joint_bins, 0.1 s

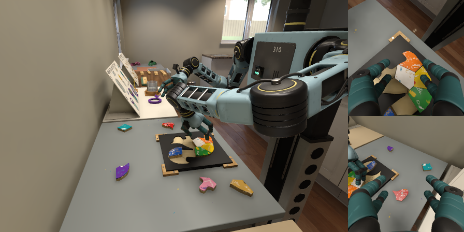R joints -15 34 21 134 68 -72 65, 448 -246 160, 63 53 -57, 64 -77 0, 79, tips 19 -48 131, 19 48 131, -19 48 131, -19 -48 131. L joints 76 23 -94 91 -68 76 -163, 356 -21 64, -47 -31 -82, -68 73 11, 64, tips 19 41 131, 19 -40 131, -19 -40 131, -19 40 131. Torso joints 728. Base. Camera 579 593 422, -17 -90 -41, -98 18 1

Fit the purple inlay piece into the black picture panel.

128 128 128 128 128 128 128 182 128 128 128 128 128 128 128 128 128 128 128 128 129 135 128 131 128 120 139 182 128 128 128 128 128 128 128 128 128 128 128 128 128 128 128 128
